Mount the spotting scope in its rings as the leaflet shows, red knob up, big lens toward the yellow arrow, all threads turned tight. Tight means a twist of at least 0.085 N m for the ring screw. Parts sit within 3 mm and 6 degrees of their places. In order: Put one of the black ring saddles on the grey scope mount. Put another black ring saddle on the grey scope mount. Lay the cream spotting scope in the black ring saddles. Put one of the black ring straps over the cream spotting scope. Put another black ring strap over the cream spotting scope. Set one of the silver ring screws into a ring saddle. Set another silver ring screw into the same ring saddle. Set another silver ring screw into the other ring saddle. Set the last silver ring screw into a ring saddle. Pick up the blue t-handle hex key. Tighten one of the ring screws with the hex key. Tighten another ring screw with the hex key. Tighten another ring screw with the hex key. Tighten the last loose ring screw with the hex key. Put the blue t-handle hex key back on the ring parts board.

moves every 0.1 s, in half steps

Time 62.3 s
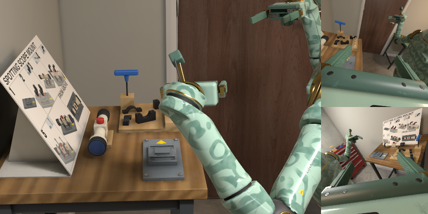C522 R579597661428513431433516573110e644658693 L521609541519519596598490483110e553652466

hold
B501500505
B505502516
B510504532
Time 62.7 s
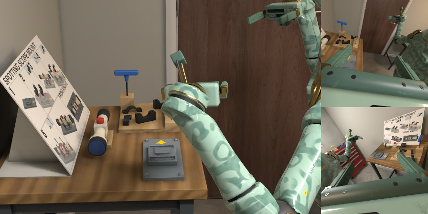C522 R575597659431512429431516571110e640658693 L521608537516519597599490486110e555652465

R497500498 L497502498 B515505547
B518506559
B520508567
B521508571
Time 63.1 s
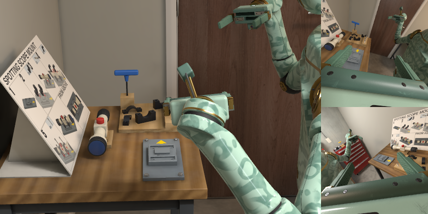C522 R551597646444513418419516557110e612658692 L519609517498519598599490504110e565652452

B522508570
B520508566
B517507557
B514505546
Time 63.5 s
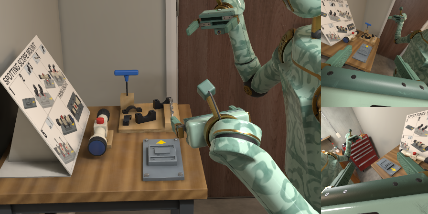C522 R529597629460513409410516541110e579658684 L521609495480519596597490522110e579652440

B510503531
B505501514
hold
hold
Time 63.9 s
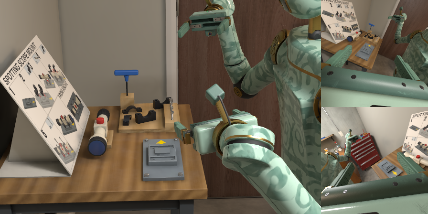C522 R525597625464513408409516538110e570658681 L522609491477519595596490526110e583652437

hold
hold
hold
hold
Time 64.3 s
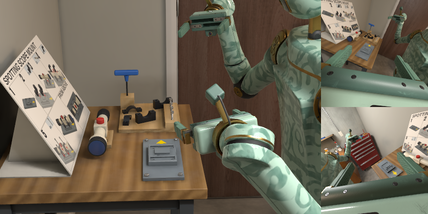C522 R525597625464513408409516538110e570658681 L522609491477519595596490526110e583652437

R503496500e506494505 L503494500e505492496
R503482500e524474515 L503482500e517470487
R504466501e536450522 L504466501e525444483
R507452500e538436523 L504452501499500502500e526430482
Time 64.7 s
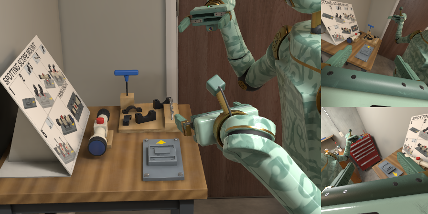C522 R526592625464513408409516538110e574652684 L523603491477519595596490525110e586646435

R504444501499500502500e532430524 L503444500e522426484
R500450500e527436517 L500450500e517432487
R500458500500500500500e523442512 L498456499e517440490
R500462500e522446511 L500460500e516444492
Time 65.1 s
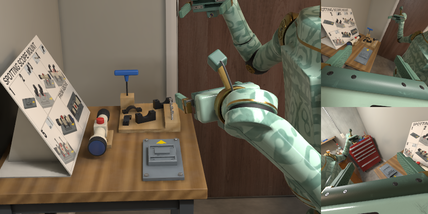C522 R526582625464512408409516538110e580638688 L523593491477519595596491525110e590631432

R497466500e523448509 L498466499e518446493
R497478500e526460505 L497480500e518454496
R497492500e518478503 L497494500501500498500e514474498
hold
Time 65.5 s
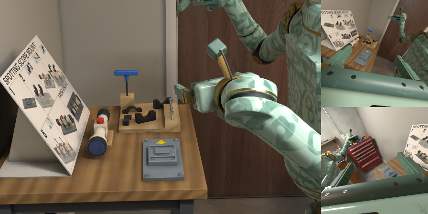C522 R525578625464512408409516538110e585630689 L522590491477519596596490525110e593621431

hold
R500498500
hold
R500504500502500497500
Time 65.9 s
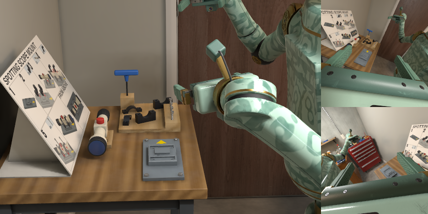C522 R525578625464513408409516538110e585630689 L522590491477519595596490525110e593622431

R491514498506502495500
R478532499513504490492
R466554499520506483500
R454574498528508479468
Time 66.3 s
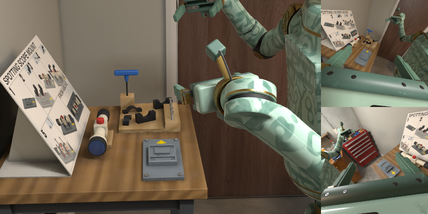C522 R519587625463527411412521543087e586626692 L522590491477519595596490525110e593622431

R442590497535512473500
R437598498539514471467
R437602501540518473500e473420520
R438600504539520474492e450458500
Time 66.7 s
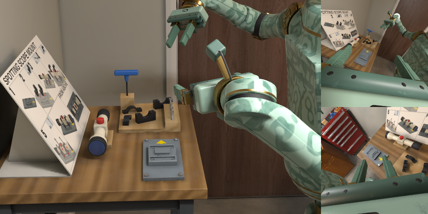C522 R506609624463557426422524557032e583610697 L522590491477519595596490525110e593622431

R436600505541522475500e429494482
R435598504541524475500
R435598504541524478500
R436594502541524481500
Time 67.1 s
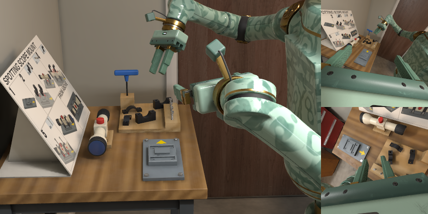C522 R492630625466581452436517575032e567612692 L522590491477519595596490525110e593622431

R439592502540526483500
R443586503538526486500
R453576503532520491500
R467558501522514494500
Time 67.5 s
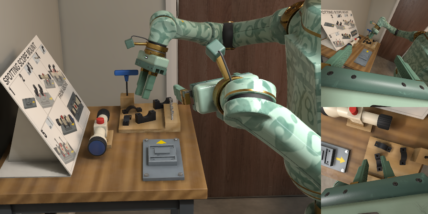C522 R481648625470593479450503586032e553615682 L522590491477519595596490525110e593622431

R483536500512508497500
R493520500506504499500
hold
hold
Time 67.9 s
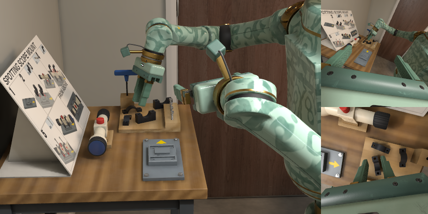C522 R480652625470594483452501588032e551616680 L522590491477519595596490525110e593622431

R501498498502500501500
hold
R500498500
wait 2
R500498500
hold
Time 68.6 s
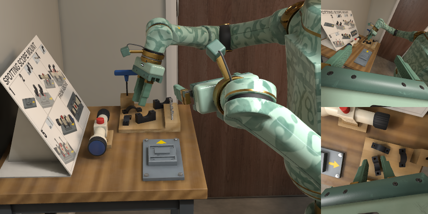C522 R479652625470594484452500588032e550616679 L522590491477519596596490525110e593622431

hold
R501506498
R501514498
R501528498
R501538498498502499500
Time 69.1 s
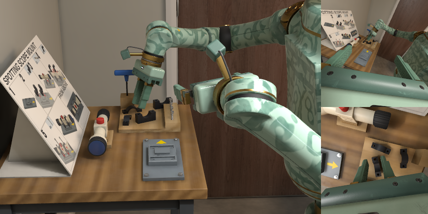C522 R479655625470594484452500588032e551617679 L522590491477519595596490525110e593622431

R503540500
R502534501
R500522500
R500512500
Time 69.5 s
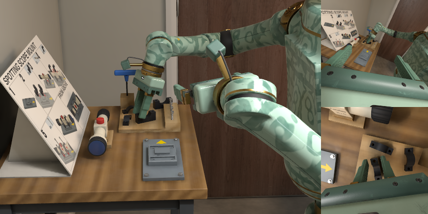C522 R480662625470594483453501588032e552620679 L522590491477519595596490525110e593622431

hold
R502500501
R502500501499500502468
hold
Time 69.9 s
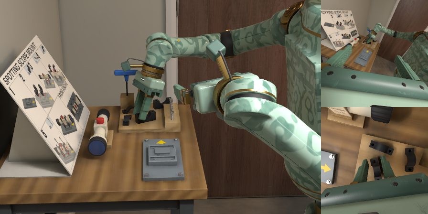C522 R480663625470594483453501588024e553621679 L522590491477519595596490525110e593622431

hold
hold
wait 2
R501488498
R501478498
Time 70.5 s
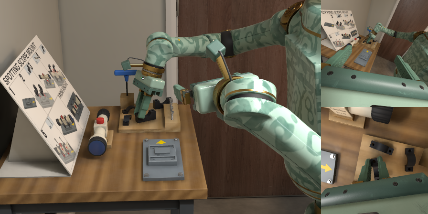C522 R480661625470594483453501588017e553621679 L522590491477519595596490525110e593622431

R503464492500502500500
R505456484501504498500
R509456462501508498500
R512464440500512500500
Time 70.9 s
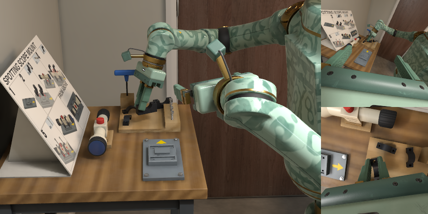C522 R481653619469594485457501590017e549617678 L522590491477519595596490525110e593622431

R516478417500516500500e457492461
R519490404501518498500e447480454
R520496398501520498500e442468447
R522496397500520500500e442462440
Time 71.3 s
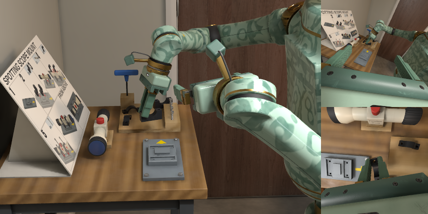C522 R485651599468594490470500595017e539614668 L522590491477519595596490525110e593622431

R523496395499520502500e444460431
R522496397497522500500e445458422
R520496395498522499500e449454415
R520498398500520500500e455454410
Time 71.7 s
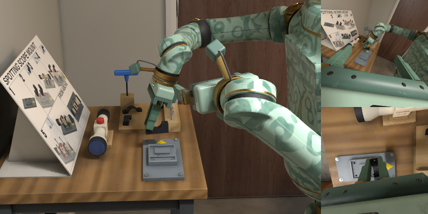C522 R489651576467594495485500599017e527605652 L522590491477519595596490525110e593622431

R519504407499518502500e465460412
R518512421499516502500e477470421
R512518444499512502500e487480440
R509522464e493490462
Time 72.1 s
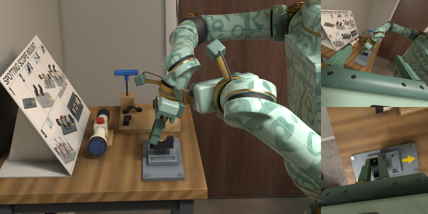C522 R492654561465594498496500600017e522598635 L522590491477519596596490525110e593621431

R505522484498502499500e496496482
R502518497e499498494
hold
R502502501
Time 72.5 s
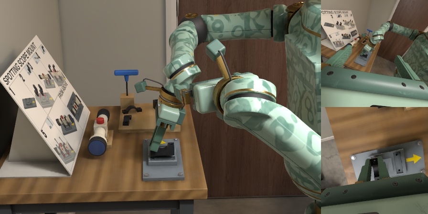C522 R492657560466594498496501600017e521597632 L522590491477519595596490525110e593621431

hold
hold
R501502498
R501506498499502502500
R501510498
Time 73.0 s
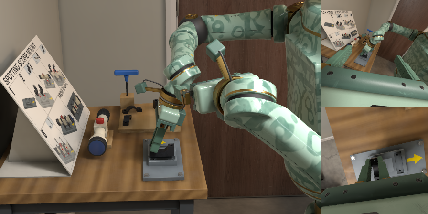C522 R492658560465594498497501600017e521598632 L522590491477519596596490525110e593622431

R501512498
R501512498
R501508498
R500506500
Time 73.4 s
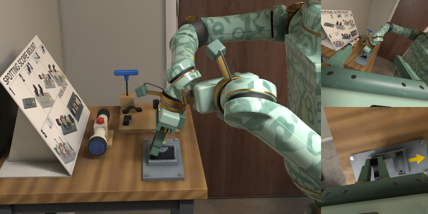C522 R492660560465594498497501600017e521599632 L522590491477519595596490525110e593622431

R500504500
hold
hold
R500498500499500502510
hold
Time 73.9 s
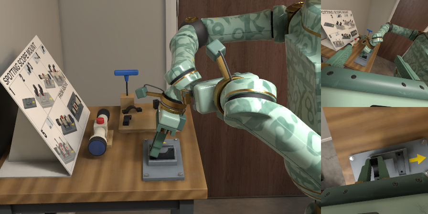C522 R492661560465594498497502600028e522600632 L522590491477519595596490525110e593622431

hold
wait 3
R502490501
R502478504
R501462516500506497500
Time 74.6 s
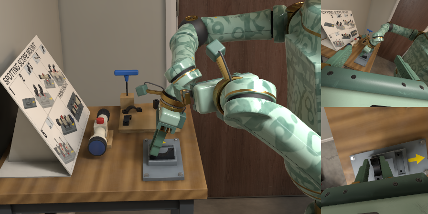C522 R492659560465593497497502600027e521598633 L522590491477519596596490525110e593622431

R502450531500512497500
R502440554500518497500
R505436574499524494512
R507438588499530494500
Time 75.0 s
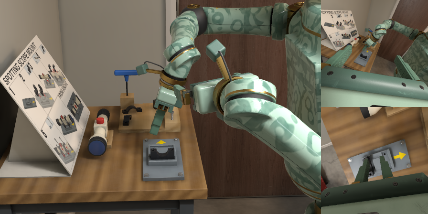C522 R493647570467594501509503600039e523591641 L522590491477519596596490525110e593622431

R507442595499534494522
R505448601499536494500
R506456606500538493513
R508466608502540494500
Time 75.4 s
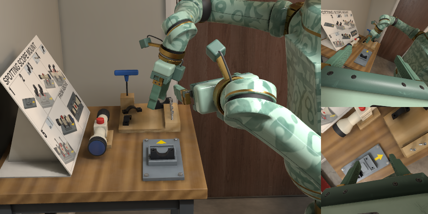C522 R494636591472596507534503594074e529584657 L522590491477519596596490525110e593622431

R506474609502540497500
R507488612502540497500
R508504613502540497500
R508518610504540498500
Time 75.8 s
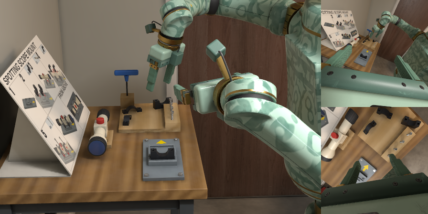C522 R495633614477596515560502580074e538583672 L522590491477519596596490525110e593622431

R506528609504540501503
R506536606504538501500
R507544605504536501500
R507546602504536501500
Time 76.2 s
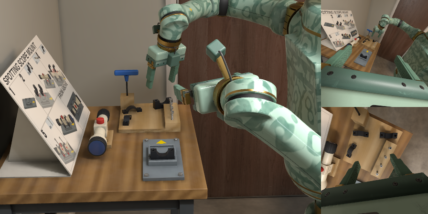C522 R496641637482596523580500561077e549587683 L522590491477519596596490525110e593622431

R508546598506534502500
R508542580505528504500
R505538561503522502500
R503528537503514502500
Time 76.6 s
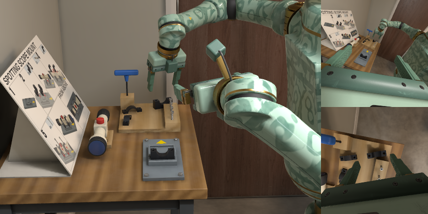C522 R498650654487595529591500542077e556591689 L522590491477519595596490525110e593622431

R501518518502506501500
R501508506
R502502501
hold
hold
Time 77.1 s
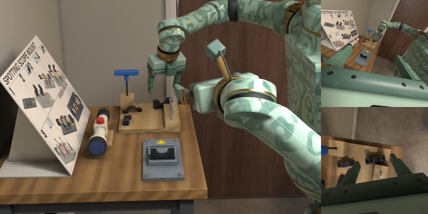C522 R498653657487594530592500540077e557592690 L522590491477519595596490525110e593622431

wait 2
R500506500
R500514500
R500528500
R500538500
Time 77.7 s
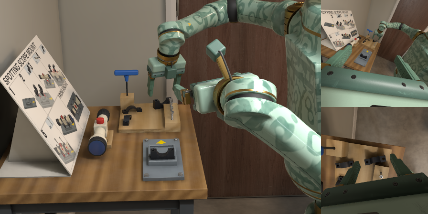C522 R498656657487594530592500540077e557594689 L522590491477519595596490525110e593622431

R500538500
R500532500
R501522498
R501512498
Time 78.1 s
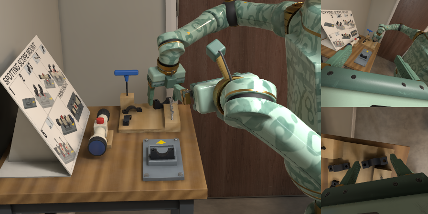C522 R497663657487594530592500540077e556597689 L522590491477519595596490525110e593622431

hold
R500500500
R500498500500502500460
R500498500500502500460
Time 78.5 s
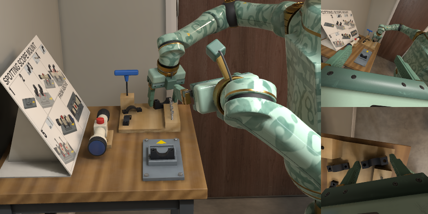C522 R497664657487594530592500539062e556597689 L522590491477519595596490525110e593622431

R500500500500500500460
R500500500500500500490
R502498501500500500490
R502498501500500500490
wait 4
R501490498
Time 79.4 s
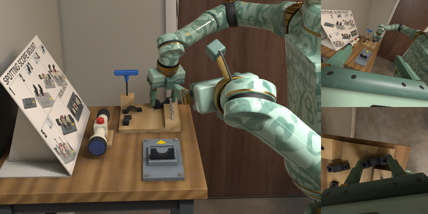C522 R497663657487594530592500539061e556597689 L522590491477519595596490525110e593622431

R501478498
R501462496500496500500
R501450488500488497500
R501448476498478493500
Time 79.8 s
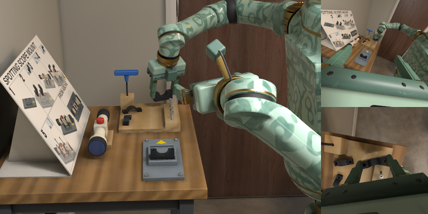C522 R497655655487595529589499545061e557594689 L522590491477519596596490525110e593622431

R501454466497468488500
R499462454495456484500
R500470446492448484500
R501478441493444485500
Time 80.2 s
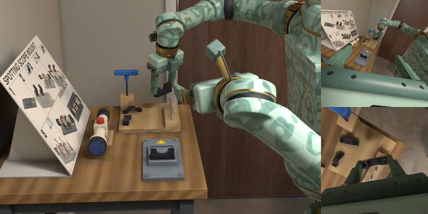C522 R497648645489597521569493572061e553590687 L522590491477519596596490525110e593622431

R501480441492444487500
R500480443492444487500
R500482443491444488500
R501484441492442491500e480482483
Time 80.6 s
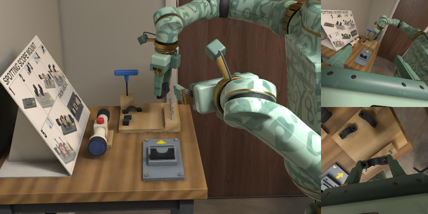C522 R497644632491599511532492594061e548588683 L522590491477519595596490525110e593622431

R501486441490442493500e480488483
R500488443490444493500e478492479
R498492442489444494500
R501494441490442497500
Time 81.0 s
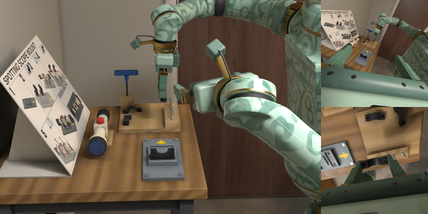C522 R497642619493600501490498599061e544586679 L522590491477519595596490525110e593621431

R501498441490442497500
R500500443490442500500
R500504443490444500500
R503508442489444502500
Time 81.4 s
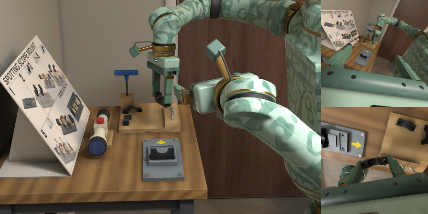C522 R497643607495600492449505586061e539586674 L522590491477519595596490525110e593622431

R501510441488442503500
R501512441486442505500
R500514443488444506500
R500514443488444509500
